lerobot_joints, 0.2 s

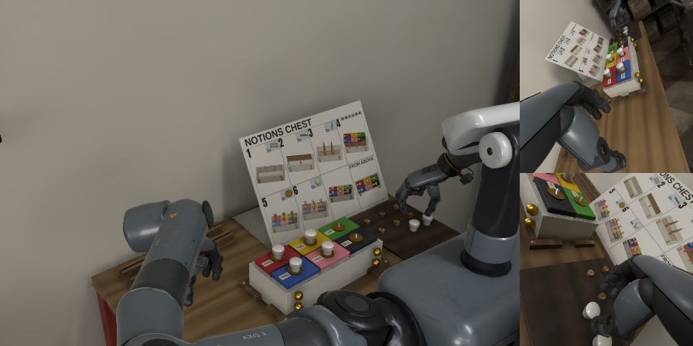R joints 90 100 -109 101 132 -35 -46, 537 -426 74, 0 0 -100, 77 64 0, 39, tips 17 19 123, 26 75 125, 6 75 125, -13 40 66. L joints 90 116 -83 136 125 -51 -28, 438 260 209, 1 0 -100, -52 85 0, 66, tips 17 -6 124, 27 -88 125, 6 -88 125, -13 -40 67. Torso joints 590. Base. Camera -333 623 936, 73 -47 -50, -54 -84 0
{"right_j1.pos": 89.5, "right_j2.pos": 100.1, "right_j3.pos": -109.2, "right_j4.pos": 101.4, "right_j5.pos": 132.1, "right_j6.pos": -35.5, "right_j7.pos": -46.4, "right_grip.pos": 41, "right_thumb_x.pos": 16.7, "right_thumb_y.pos": 18.8, "right_thumb_z.pos": 123.4, "right_index_x.pos": 26.0, "right_index_y.pos": 74.6, "right_index_z.pos": 124.8, "right_middle_x.pos": 5.6, "right_middle_y.pos": 75.0, "right_middle_z.pos": 124.5, "right_ring_x.pos": -13.1, "right_ring_y.pos": 40.1, "right_ring_z.pos": 66.4, "left_j1.pos": 90.1, "left_j2.pos": 116.3, "left_j3.pos": -82.7, "left_j4.pos": 136.0, "left_j5.pos": 125.2, "left_j6.pos": -50.5, "left_j7.pos": -27.9, "left_grip.pos": 68, "left_thumb_x.pos": 16.6, "left_thumb_y.pos": -5.7, "left_thumb_z.pos": 123.8, "left_index_x.pos": 27.3, "left_index_y.pos": -87.8, "left_index_z.pos": 125.0, "left_middle_x.pos": 5.6, "left_middle_y.pos": -87.6, "left_middle_z.pos": 124.5, "left_ring_x.pos": -13.1, "left_ring_y.pos": -40.3, "left_ring_z.pos": 66.5, "t1.pos": 589.7, "forward.pos": 0.0, "left.pos": 0.0, "turn_left.pos": 0.0}

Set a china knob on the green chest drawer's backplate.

{"right_j1.pos": 87.4, "right_j2.pos": 98.6, "right_j3.pos": -109.0, "right_j4.pos": 100.3, "right_j5.pos": 133.5, "right_j6.pos": -33.7, "right_j7.pos": -48.2, "right_grip.pos": 41, "right_thumb_x.pos": 16.2, "right_thumb_y.pos": 18.3, "right_thumb_z.pos": 123.5, "right_index_x.pos": 26.4, "right_index_y.pos": 74.0, "right_index_z.pos": 124.8, "right_middle_x.pos": 5.6, "right_middle_y.pos": 75.0, "right_middle_z.pos": 124.5, "right_ring_x.pos": -13.2, "right_ring_y.pos": 39.9, "right_ring_z.pos": 65.9, "left_j1.pos": 90.1, "left_j2.pos": 116.1, "left_j3.pos": -82.7, "left_j4.pos": 136.0, "left_j5.pos": 125.2, "left_j6.pos": -50.5, "left_j7.pos": -27.8, "left_grip.pos": 69, "left_thumb_x.pos": 16.8, "left_thumb_y.pos": -5.7, "left_thumb_z.pos": 123.8, "left_index_x.pos": 27.8, "left_index_y.pos": -88.4, "left_index_z.pos": 125.0, "left_middle_x.pos": 5.6, "left_middle_y.pos": -87.6, "left_middle_z.pos": 124.5, "left_ring_x.pos": -13.2, "left_ring_y.pos": -40.3, "left_ring_z.pos": 66.6, "t1.pos": 589.6, "forward.pos": 0.0, "left.pos": 0.0, "turn_left.pos": 0.0}
